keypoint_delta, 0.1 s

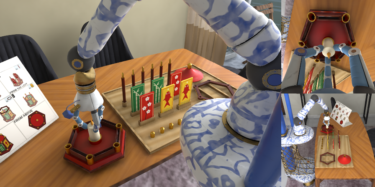R -171 511 555, -1 100 1, -52 -1 85, 29, tips 0 -22 145, 21 12 146, -19 10 145. Base. Camera 1366, -1 57 82, 100 1 0

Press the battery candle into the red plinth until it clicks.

R501500500491500512507500486t500524486i466481475m531483477 B500500500
